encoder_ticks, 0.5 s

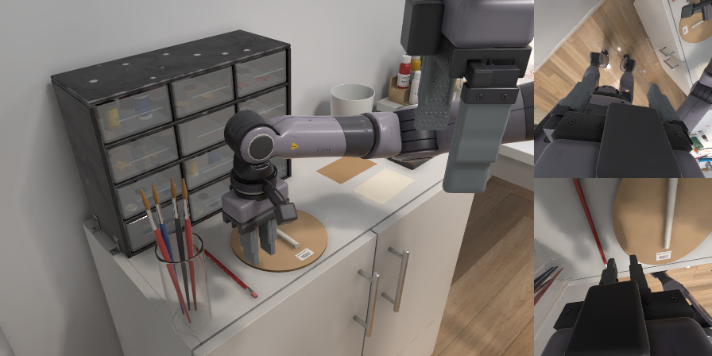R joints 56 32 -47 77 -124 105 -105, 524 -271 52, -1 -2 -100, -71 -71 2, 24. L joints 129 -2 -90 77 -51 97 -98, 336 -60 363, 0 0 -100, 0 -100 0, 94. Torso joints 357. Camera 456 282 544, 8 -84 -54, -100 -7 -3
2687,2409,1513,2923,633,3240,854,24,3517,2022,1026,2924,1463,3150,931,94,357

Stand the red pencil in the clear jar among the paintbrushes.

2716,2334,1483,2866,614,3224,882,24,3516,2022,1026,2925,1463,3150,931,94,357
